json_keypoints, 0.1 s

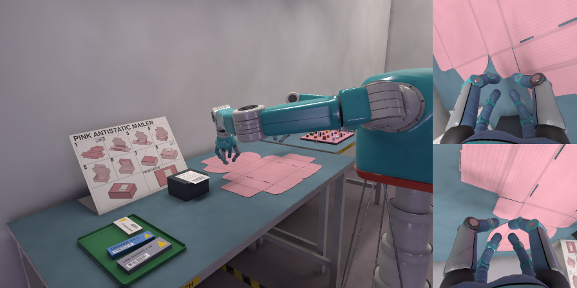R 630 -189 894, 18 31 -93, 35 87 35, 25, tips 0 -22 122, 17 0 121, 0 17 121, -17 0 121. L 622 196 897, 19 -30 -93, -91 -42 -5, 29, tips 0 23 123, 19 0 122, 0 -19 122, -19 0 122. Base. Camera -169 1026 1282, 69 -67 -27, -71 -71 -5
{"right": {"points": [607.8, -226.1, 1005.9, 622.2, -208.8, 885.9, 637.8, -169.9, 901.7], "thumb": [0.0, -21.5, 121.6], "index": [16.6, 0.0, 121.2], "middle": [0.0, 16.6, 121.2], "ring": [-16.7, 0.0, 121.2]}, "left": {"points": [598.5, 232.4, 1008.7, 599.4, 185.8, 895.5, 643.8, 206.4, 898.0], "thumb": [0.0, 22.9, 122.7], "index": [19.5, 0.0, 122.5], "middle": [0.0, -19.5, 122.5], "ring": [-19.5, 0.0, 122.5]}, "base": [0.0, 0.0, 0.000]}

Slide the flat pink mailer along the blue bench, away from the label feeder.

{"right": {"points": [607.4, -226.6, 972.1, 622.5, -208.0, 852.6, 637.1, -171.5, 867.6], "thumb": [0.0, -18.1, 120.8], "index": [12.0, 0.0, 119.4], "middle": [0.0, 12.0, 119.4], "ring": [-12.1, 0.0, 119.4]}, "left": {"points": [597.8, 231.6, 974.9, 597.9, 184.8, 861.5, 644.5, 206.5, 864.3], "thumb": [0.0, 22.8, 123.0], "index": [21.6, 0.0, 123.1], "middle": [0.0, -21.6, 123.1], "ring": [-21.6, 0.0, 123.1]}}
